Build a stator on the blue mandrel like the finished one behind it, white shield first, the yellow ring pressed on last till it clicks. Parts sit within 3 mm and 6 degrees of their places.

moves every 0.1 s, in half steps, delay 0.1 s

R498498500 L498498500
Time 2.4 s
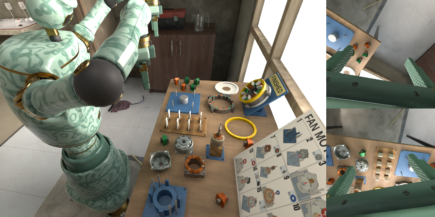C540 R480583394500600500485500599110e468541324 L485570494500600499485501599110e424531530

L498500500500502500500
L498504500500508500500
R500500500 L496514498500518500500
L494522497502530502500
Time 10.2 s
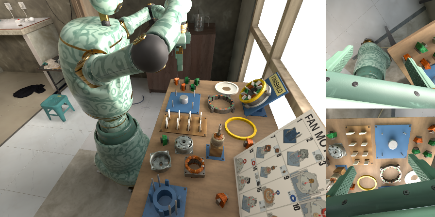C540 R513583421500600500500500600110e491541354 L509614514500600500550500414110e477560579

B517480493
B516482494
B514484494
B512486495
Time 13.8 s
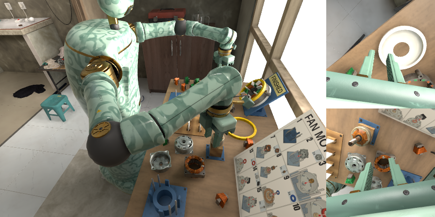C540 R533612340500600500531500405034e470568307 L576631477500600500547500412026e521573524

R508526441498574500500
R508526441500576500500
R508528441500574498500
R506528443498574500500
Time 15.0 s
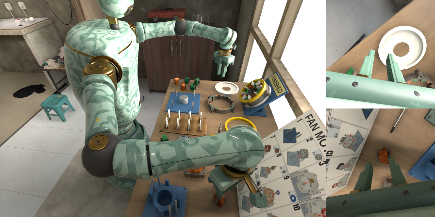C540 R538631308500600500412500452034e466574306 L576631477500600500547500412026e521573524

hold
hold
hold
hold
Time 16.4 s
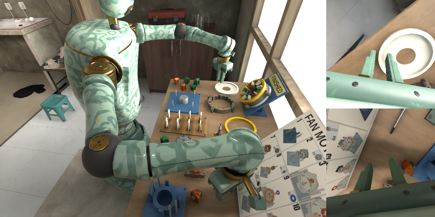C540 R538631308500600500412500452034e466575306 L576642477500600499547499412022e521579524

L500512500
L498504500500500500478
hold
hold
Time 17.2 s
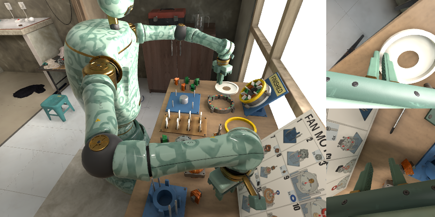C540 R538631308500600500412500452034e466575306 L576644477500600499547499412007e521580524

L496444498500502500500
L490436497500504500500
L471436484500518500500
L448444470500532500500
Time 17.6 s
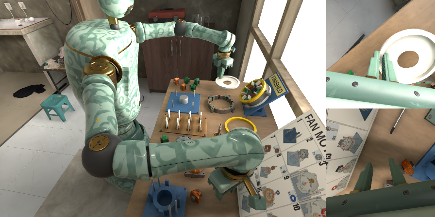C540 R538631308500600500412500452034e466575306 L575633476500600499545499411007e521575525

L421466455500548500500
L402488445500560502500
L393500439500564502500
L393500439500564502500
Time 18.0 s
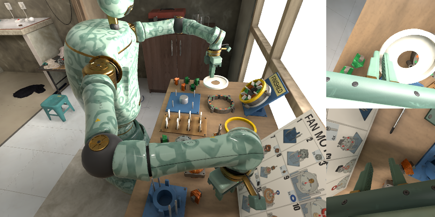C540 R538631308500600500412500452034e466575306 L557627466500600499509499400007e520571529

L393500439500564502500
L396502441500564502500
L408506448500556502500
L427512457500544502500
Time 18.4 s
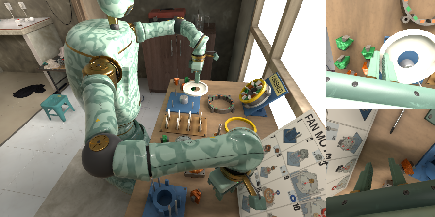C540 R538631308500600500412500452034e466575306 L536627454500600500464500407007e520572526

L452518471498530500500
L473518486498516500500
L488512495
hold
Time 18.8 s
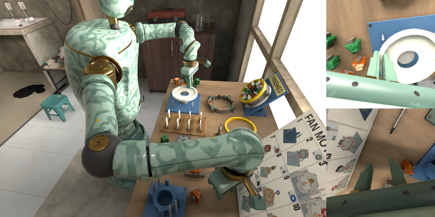C540 R538631308500600500412500452034e466575306 L527631449500600499448499415007e522576522

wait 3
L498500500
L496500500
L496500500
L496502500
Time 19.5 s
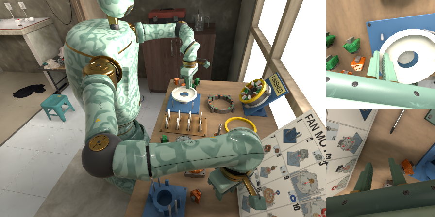C540 R538631308500600500412500452034e466575306 L526631449500600499448499415007e522576522

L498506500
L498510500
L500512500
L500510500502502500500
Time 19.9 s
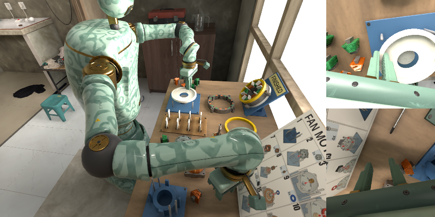C540 R538631308500600500412500452034e466575306 L526632449500600499448499415007e522577522

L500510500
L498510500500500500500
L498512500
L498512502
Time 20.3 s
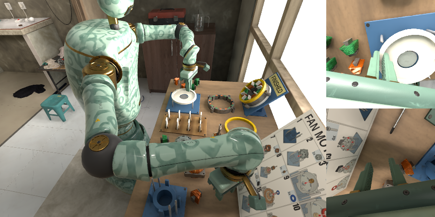C540 R538631308500600500412500452034e466575306 L526635449500600500447500415007e522579522

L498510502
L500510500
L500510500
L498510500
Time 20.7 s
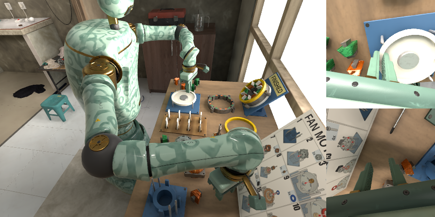C540 R538631308500600500412500452034e466575306 L526637449500600500447500415007e521581522

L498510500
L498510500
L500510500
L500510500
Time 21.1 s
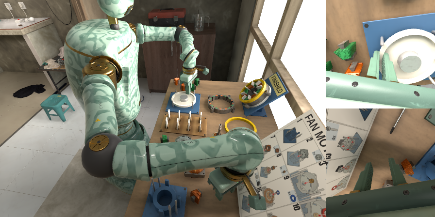C540 R538631308500600500412500452034e466575306 L526640449500600500447500415007e521583522

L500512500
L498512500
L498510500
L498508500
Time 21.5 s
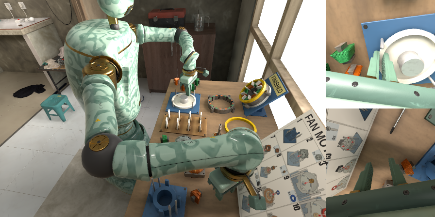C540 R538631308500600500412500452034e466575306 L526643449500600500447500415007e521585522

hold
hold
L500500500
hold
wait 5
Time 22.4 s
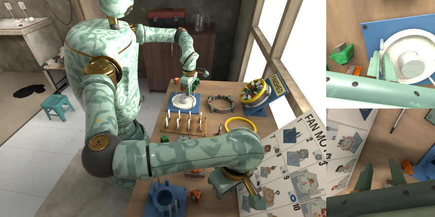C540 R538631308500600500412500452034e466575306 L526643449500600500447500415007e521585522

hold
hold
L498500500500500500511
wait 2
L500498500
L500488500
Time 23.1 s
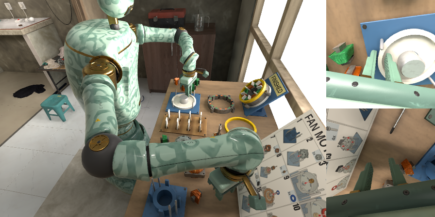C540 R538631308500600500412500452034e466575306 L526643449500600500447500415018e521585522

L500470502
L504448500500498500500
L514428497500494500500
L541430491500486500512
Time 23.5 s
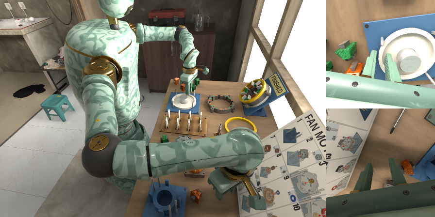C540 R538631308500600500412500452034e466575306 L526637449500600500448500415018e521581522

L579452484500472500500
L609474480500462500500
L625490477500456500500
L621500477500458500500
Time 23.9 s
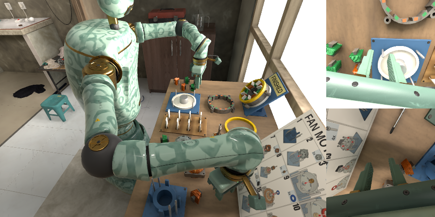C540 R538631308500600500412500452034e466575306 L541627446499600500464499407030e523573516

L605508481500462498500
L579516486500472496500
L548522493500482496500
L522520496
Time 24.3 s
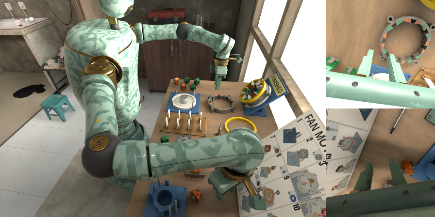C540 R538631308500600500412500452034e466575306 L563628442499600499490499401030e524573503

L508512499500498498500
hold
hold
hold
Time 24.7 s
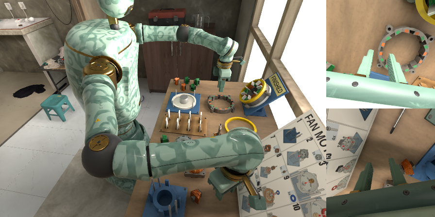C540 R538631308500600500412500452034e466575306 L566631441500600499494499400030e524575501

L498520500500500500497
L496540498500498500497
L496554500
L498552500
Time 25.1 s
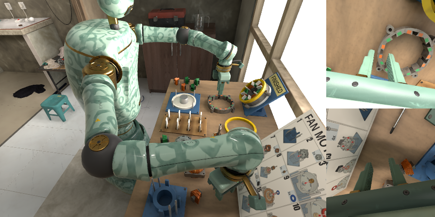C540 R538631308500600500412500452034e466575306 L566636441500600499494499400027e524578500

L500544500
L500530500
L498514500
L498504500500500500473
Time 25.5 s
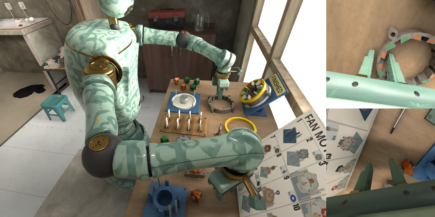C540 R538631308500600500412500452034e466575306 L566645441500600499494499400027e524584500

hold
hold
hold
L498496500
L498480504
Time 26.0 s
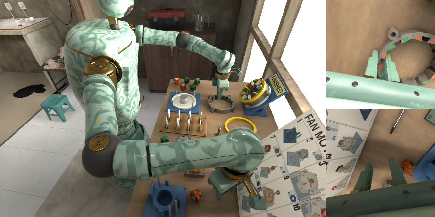C540 R538631308500600500412500452034e466575306 L566645441499600499494499400013e523584500

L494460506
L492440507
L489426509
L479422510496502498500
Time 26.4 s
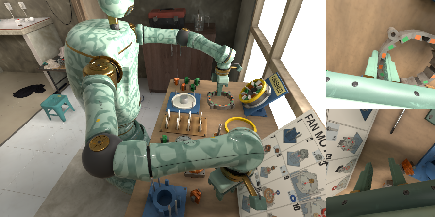C540 R538631308500600500412500452034e466575306 L565638443499600501494501400013e524580501

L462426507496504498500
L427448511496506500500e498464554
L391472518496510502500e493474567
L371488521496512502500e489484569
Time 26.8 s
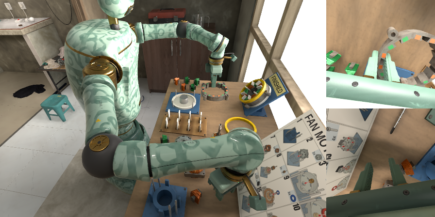C540 R538632308499600500412500452034e466575306 L554627445501600501491501400013e524572509

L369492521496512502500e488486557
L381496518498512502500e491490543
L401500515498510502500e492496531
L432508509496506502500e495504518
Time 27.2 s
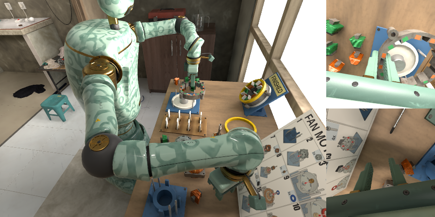C540 R538631308499600500412500452034e466575306 L529627450500600501481502402013e522569521

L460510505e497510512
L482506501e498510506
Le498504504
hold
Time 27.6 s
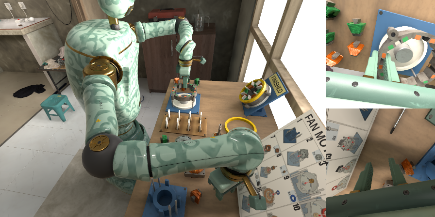C540 R538631308500600500412500452034e466575306 L522630451500600501480501402013e522571523

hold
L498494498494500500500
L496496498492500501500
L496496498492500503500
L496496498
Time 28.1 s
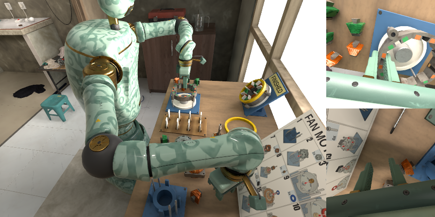C540 R538631308500600500412500452034e466575306 L522630451500600500480500402013e521571523

L498500498
L498504498496500500500
L498504500
L498504500
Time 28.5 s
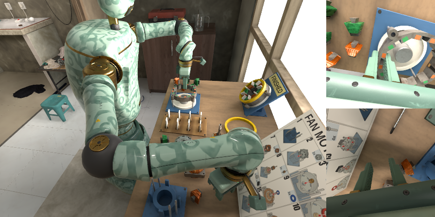C540 R538631308500600500412500452034e466575306 L521631450499600499480498402013e521573524

L498506498
L498506498
L498506500
L498504500
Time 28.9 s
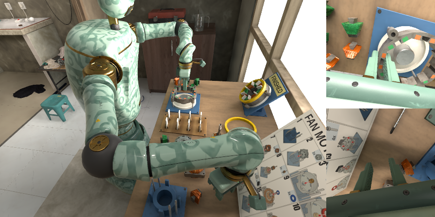C540 R538631308500600500412500452034e466575306 L521633450499600498480498402013e521575524

L498504498
L498504498
L498506498
L498506500
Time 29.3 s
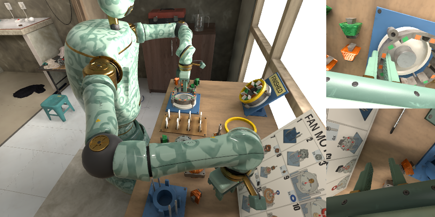C540 R538631308500600500412500452034e466575306 L521636450499600498480498402013e521577524

L498506500
L498506498
L498504498
L498504498
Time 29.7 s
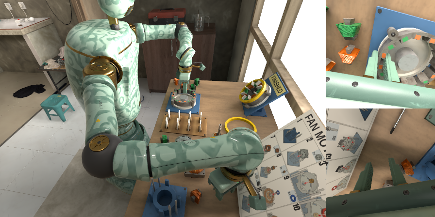C540 R538631308500600500412500452034e466575306 L521639450499600498480498402013e521579524

L498506500
L498506500
L498502498
hold
